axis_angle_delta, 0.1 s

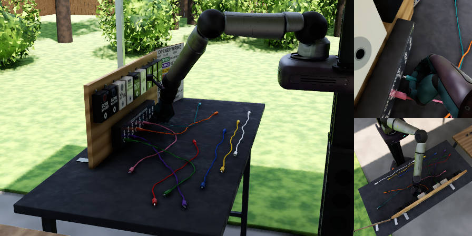R 679 -83 33, 47 27 -84, -7 -94 -34, 1, tips 17 34 107, 18 55 110, 6 45 62, -11 43 56, -22 42 51. Base. Camera 82 1642 645, 26 -92 -31, -96 -27 0

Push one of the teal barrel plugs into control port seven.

position: 0.6 0.0 0.1; rotation: 0.16 -0.97 -0.20 0.1; gripper: 0.0; thumb: 0.1 0.9 -0.5; index: 0.3 -1.3 -0.8; ring: 0.0 0.0 0.0; little: 0.0 0.0 0.0
base: 0.0 0.0 0.0
